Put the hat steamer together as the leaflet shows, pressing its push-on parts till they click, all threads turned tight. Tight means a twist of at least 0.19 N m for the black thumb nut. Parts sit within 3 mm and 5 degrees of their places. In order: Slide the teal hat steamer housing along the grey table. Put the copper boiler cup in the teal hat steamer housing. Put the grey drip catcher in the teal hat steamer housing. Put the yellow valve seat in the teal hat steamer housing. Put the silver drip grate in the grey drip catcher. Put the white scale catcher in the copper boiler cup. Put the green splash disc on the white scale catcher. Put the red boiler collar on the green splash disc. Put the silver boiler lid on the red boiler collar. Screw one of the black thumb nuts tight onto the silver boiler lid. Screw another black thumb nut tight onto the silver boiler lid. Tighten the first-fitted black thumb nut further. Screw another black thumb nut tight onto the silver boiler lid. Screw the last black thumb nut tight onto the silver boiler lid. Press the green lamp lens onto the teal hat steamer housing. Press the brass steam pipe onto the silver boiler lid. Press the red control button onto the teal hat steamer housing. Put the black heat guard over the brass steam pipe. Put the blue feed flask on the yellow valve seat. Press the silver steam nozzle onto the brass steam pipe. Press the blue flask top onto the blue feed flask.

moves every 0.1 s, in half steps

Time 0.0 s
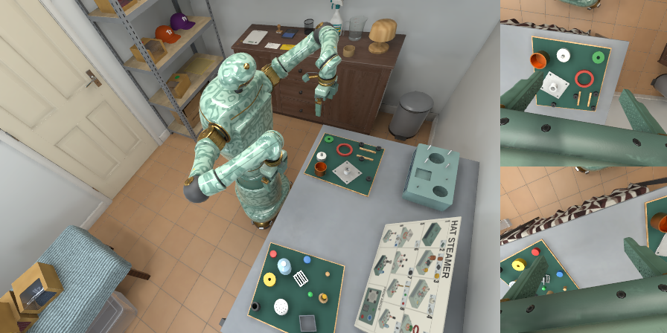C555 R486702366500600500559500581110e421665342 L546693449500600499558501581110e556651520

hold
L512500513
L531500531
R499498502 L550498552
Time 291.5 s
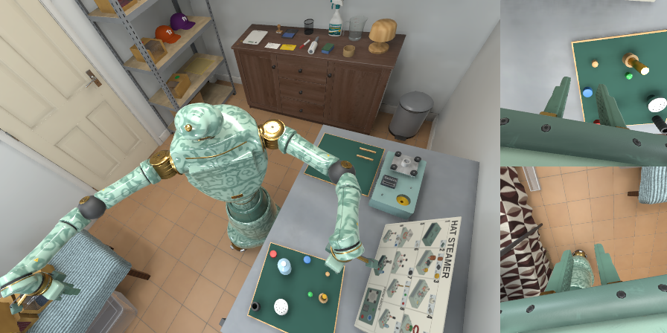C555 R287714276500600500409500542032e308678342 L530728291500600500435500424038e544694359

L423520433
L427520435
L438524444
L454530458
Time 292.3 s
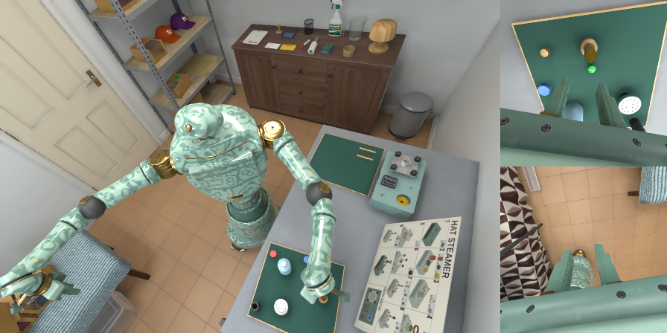C555 R287714276500600500409500542032e308678342 L511741273500600500435500424038e523698343

hold
hold
hold
hold
L494528498
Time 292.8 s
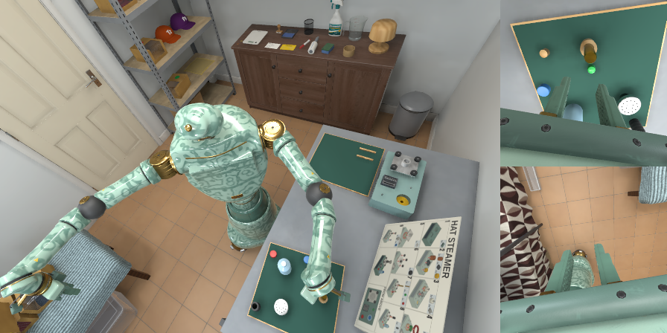C555 R287714276500600500409500542032e308678342 L511741273500600500435500424038e523698344

L486560492500500500496
L481580488
L481584488498502499500
L490572494
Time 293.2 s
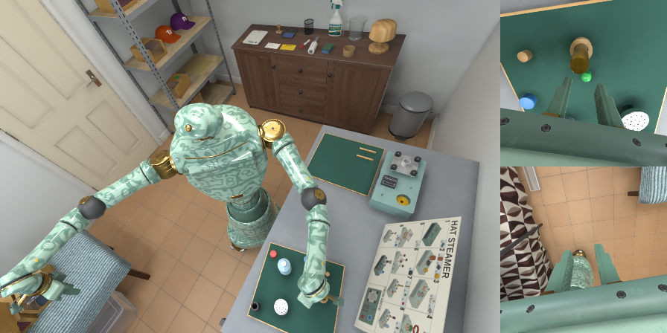C555 R287714276500600500409500542032e308678342 L507757271500600500434500425034e518706343

L496552499
L499532502
L499518502
hold
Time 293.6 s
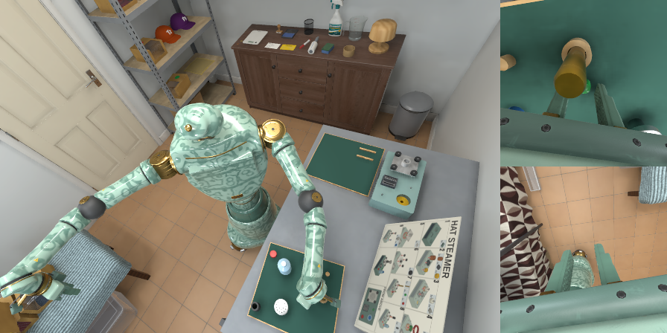C555 R287714276500600500409500542032e308678342 L507765271500600499434500425034e516709343

hold
hold
L502500501500500500475
hold
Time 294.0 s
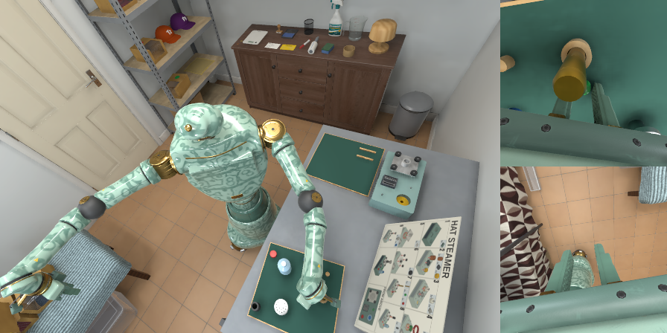C555 R287714276500600500409500542032e308678342 L507766271500600499434500425017e516709343

hold
hold
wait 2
L501474503
L504452506
